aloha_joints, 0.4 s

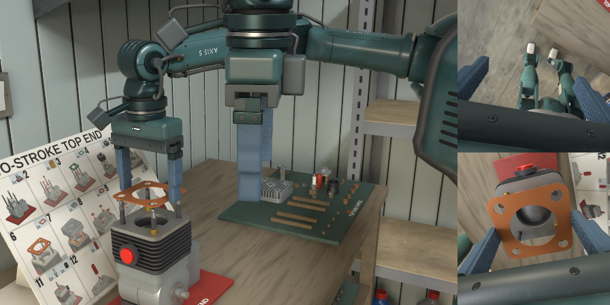R joints 98 13 -100 65 -80 85 -19, 560 -62 230, 0 0 -100, 94 -35 0, 92. L joints 137 47 -115 119 122 -86 64, 357 179 359, 0 0 -100, 0 -100 0, 110. Torso joints 485. Base. Camera 307 642 516, 16 -94 -29, -99 -17 0
[2.387, 0.812, -2.006, 2.079, 2.132, -1.493, 1.123, 1.00, 1.706, 0.232, -1.753, 1.135, -1.389, 1.489, -0.332, 0.83, 0.485, 0.000, 0.000, 0.000]

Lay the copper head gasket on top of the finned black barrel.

[2.387, 0.812, -2.006, 2.079, 2.132, -1.493, 1.124, 1.00, 1.696, 0.232, -1.758, 1.135, -1.396, 1.478, -0.322, 0.81, 0.485, 0.000, 0.000, 0.000]
